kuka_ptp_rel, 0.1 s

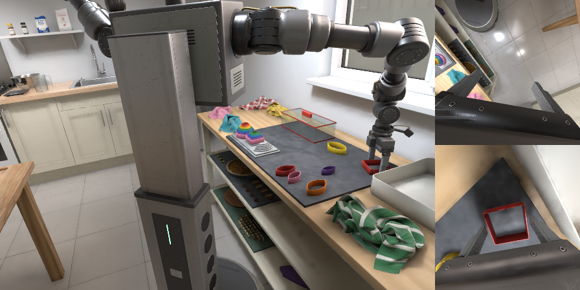R joints 74 71 -122 80 -42 3 -6, 370 -618 41, 0 0 -100, -95 -31 0, 91. L joints -7 132 10 112 -72 38 125, 380 507 499, 0 0 -100, 0 100 0, 110. Torso joints 849. Base. Camera -730 -452 589, 83 38 -40, 39 -92 -8

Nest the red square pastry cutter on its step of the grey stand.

R: PTP_REL {A1 -0.11, A2 -0.10, A3 0.00, A4 -0.01, A5 0.10, A6 -0.05, A7 0.09}
